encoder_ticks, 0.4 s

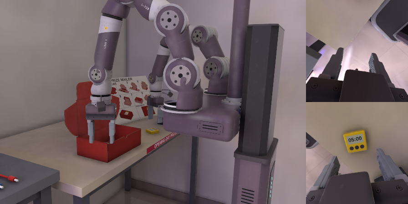R joints 16 31 36 89 1 24 -79, 424 -294 76, -1 1 -100, 89 -46 -1, 84. L joints 18 14 29 124 0 14 -77, 315 271 138, 0 0 -100, -87 -50 0, 58. Torso joints 726. Base. Camera -274 950 435, 49 -85 -18, -87 -50 2
2232,2401,2461,3066,2055,2319,1144,84,2252,2203,2381,3454,2044,2205,1166,58,726,0,0,2048

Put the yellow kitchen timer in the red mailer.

2206,2486,2480,3013,2045,2264,1173,84,2252,2202,2382,3454,2044,2204,1166,58,726,0,0,2048
